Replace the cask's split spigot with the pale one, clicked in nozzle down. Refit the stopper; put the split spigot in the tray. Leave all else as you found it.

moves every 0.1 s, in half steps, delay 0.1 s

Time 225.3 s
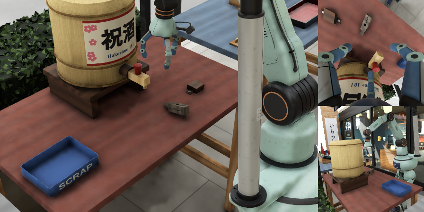C537 R505704593494600495431492428100t500442646i550529647m449529646e555597537

R539588507494502504500
R520596508495502502500
R510600507496502503500
R506598505496502503500
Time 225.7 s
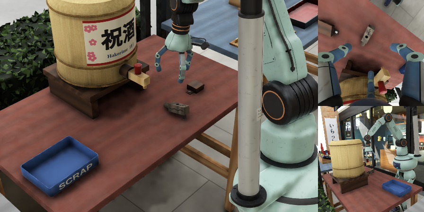C537 R513723595491599491430487430100t500442646i550529647m449529646e553604546

R505586503496502503500
R505572498
R503552495
R502536492
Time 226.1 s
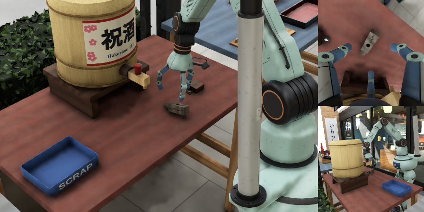C537 R514739595489599489430484431100t500442646i550529647m449529646e549610553

R501520494
hold
hold
hold
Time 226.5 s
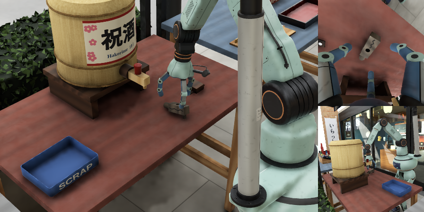C537 R514744594489599489429485431100t500442646i550529647m449529646e548613555

R502514496498500504500t500512500i490494500m511494500
R504530493495500504500
R504536493t500510500i490494500m511494500
R502534492t500508500i490494500m510494500
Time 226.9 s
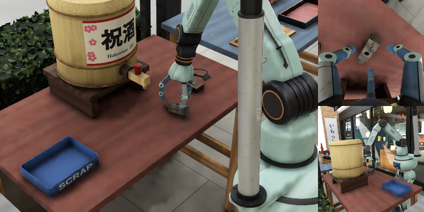C537 R514750593487598487430482431079t500453647i541524647m459524646e547616558

R503530490t500511500i490494500m510494500
R502526492t500511500i490494500m510494500
R502514496t500512500i489494500m510494500
R501504498t500512500i489494500m510494500
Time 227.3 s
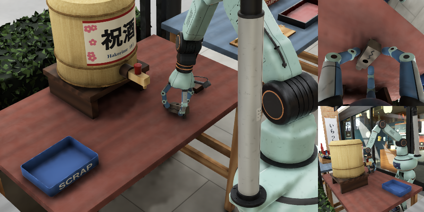C537 R515755591487598487430482431052t500466647i530517647m471517647e546619560

Rt500512500i489494500m510494500
Rt500509500i489494500m510494500
Rt500499499i501500499
Rt500515494i486489492m514490492
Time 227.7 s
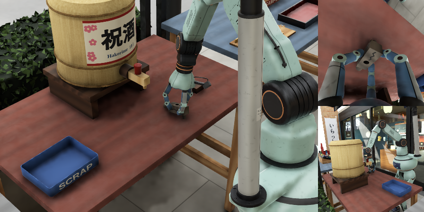C537 R515755591487598487430482431037t500471648i521514648m479514648e546618560

Rt500528486i472481481m526482481
Rt500538478i464477471m533478471
R500500500i473478477m525478478
R500496500t500537479i479478479m521479480
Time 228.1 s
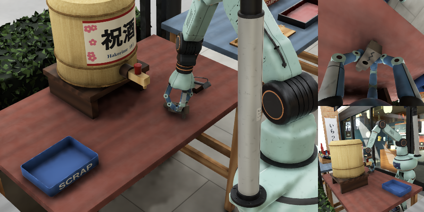C537 R515755591487598487430482431021t500473647i505512640m494512640e546618560

R500480500i480478480
R497460496t500536480
R489448481
R477446466
